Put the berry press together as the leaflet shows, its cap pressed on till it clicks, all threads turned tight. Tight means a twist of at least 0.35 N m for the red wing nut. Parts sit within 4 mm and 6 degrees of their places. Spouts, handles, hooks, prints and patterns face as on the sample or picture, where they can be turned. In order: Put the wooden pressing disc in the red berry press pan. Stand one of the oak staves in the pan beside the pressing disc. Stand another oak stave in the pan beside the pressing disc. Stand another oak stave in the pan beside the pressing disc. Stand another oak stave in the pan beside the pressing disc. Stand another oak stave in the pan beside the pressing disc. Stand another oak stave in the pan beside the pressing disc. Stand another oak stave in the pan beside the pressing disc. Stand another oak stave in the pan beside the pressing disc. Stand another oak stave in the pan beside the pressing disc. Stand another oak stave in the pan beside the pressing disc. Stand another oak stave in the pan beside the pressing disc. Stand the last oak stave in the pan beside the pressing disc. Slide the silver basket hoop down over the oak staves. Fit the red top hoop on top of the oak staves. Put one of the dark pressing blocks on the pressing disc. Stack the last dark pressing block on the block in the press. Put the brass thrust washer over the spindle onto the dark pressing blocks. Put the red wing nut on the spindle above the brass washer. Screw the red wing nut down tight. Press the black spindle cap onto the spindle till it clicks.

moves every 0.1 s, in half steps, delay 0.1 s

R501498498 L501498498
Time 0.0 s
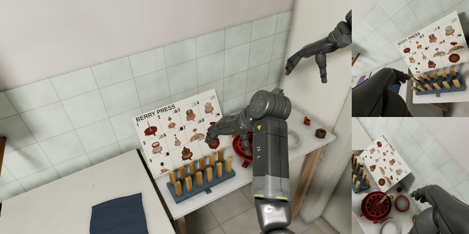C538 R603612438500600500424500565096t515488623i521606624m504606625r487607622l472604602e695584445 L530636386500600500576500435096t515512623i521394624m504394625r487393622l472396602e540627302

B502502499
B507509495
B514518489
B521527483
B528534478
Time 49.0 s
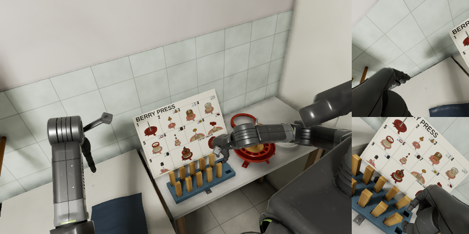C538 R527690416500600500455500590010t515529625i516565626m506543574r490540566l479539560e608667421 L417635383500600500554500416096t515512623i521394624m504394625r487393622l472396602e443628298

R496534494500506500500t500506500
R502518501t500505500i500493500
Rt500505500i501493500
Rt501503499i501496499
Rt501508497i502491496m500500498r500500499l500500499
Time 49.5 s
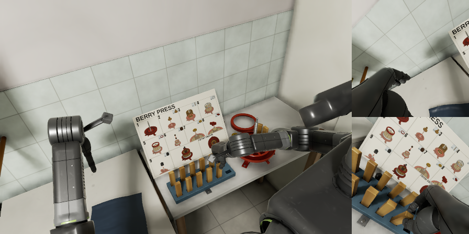C538 R526694415500600500458500591001t515534625i516558627m506543574r490540566l479539560e608670419 L417635383500600500554500416096t515512623i521394624m504394625r487393622l472396602e443628298

Rt501514495i502486494m500500497r500500497l501500497
Rt501515495i502486494m500500497
Rt501515495i502485495m500500497r500500497l501501497
Rt502515495m500500497r500500497l501500497
Rm500500497
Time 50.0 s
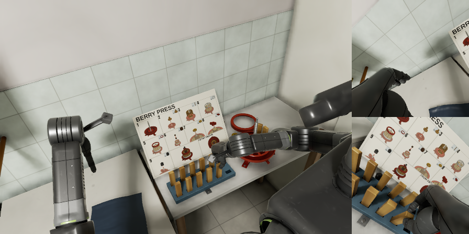C538 R526695415500600500458500591000t515535624i516557626m506544570r490540562l479540556e608670419 L417635383500600500554500416096t515512623i521394624m504394625r487393622l472396602e443628298

R503498499i503485494m500500497r500500497l500500498
hold
R503492499m500500497r500501497l500500498
R503482499
R503470499m500500497l500501498e490484509
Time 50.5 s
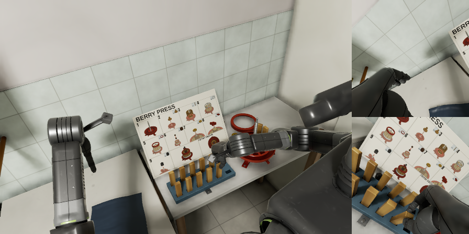C538 R526693415500600500458500591000t515535624i517557626m506544566r490540558l479540553e607669419 L417635383500600500554500416096t515512623i521394624m504394625r487393622l472396602e443628298

R503460499
R514450507500496500500m500501498r499501499
R534446517500486500500
R562450529500476500500
R586458532500466500500t503515495r500502499l500501499
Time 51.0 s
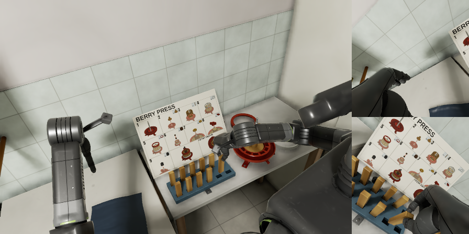C538 R532682418500600500450500587000t515535624i517557626m506545563r490541557l478541551e613664424 L417635383500600500554500416096t515512623i521394624m504394625r487393622l472396602e443628298

R601468527500462500500
R608478515500460500500e651458501
R611486505500460500500
R614492498498460499500
R612496497498460499500
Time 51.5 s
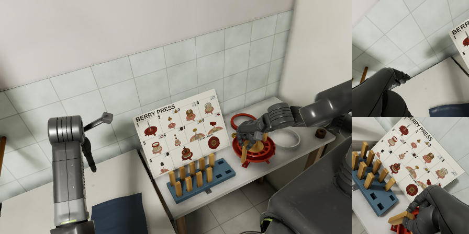C538 R558677422500600500424500565000t515535624i517557626m506545563r490543556l478542551e651653423 L417635383500600500554500416096t515512623i521394624m504394625r487393622l472396602e443628297

R606498503500460500500
R596500519500460500500
R581500535499460502500
R563498560499460502500
R544496583499460502500
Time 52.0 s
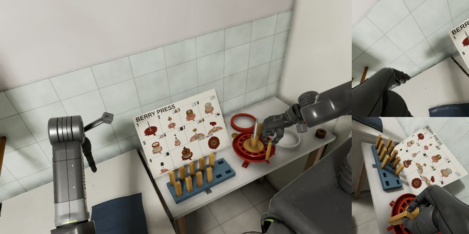C538 R581677428500600500406500535000t515535624i517557626m506545563r490543556l478542551e680629408 L417635383500600500554500416096t515512623i521394624m504394625r487393622l472396602e443628298

R528498596500462500500
R520500595500466500500
R512506575500472500500
R506516541500484500500
R502518511
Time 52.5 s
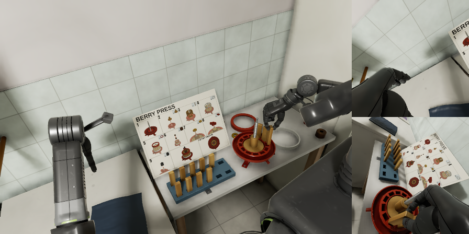C538 R585679448500600499400500510000t515535624i517557626m506545563r490543556l478542551e677633411 L417635383500600500554500416096t515512623i521394624m504394625r487393622l472396602e443628298

R503510499503498499500
hold
R501498498
hold
Rt504515495
hold
